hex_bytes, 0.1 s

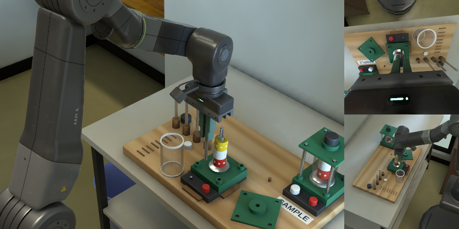R 81 768 966, 0 100 0, -66 0 75, 7. Base. Camera 946, 0 59 80, 100 0 0

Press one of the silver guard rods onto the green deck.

812746828800800800FFF800800800
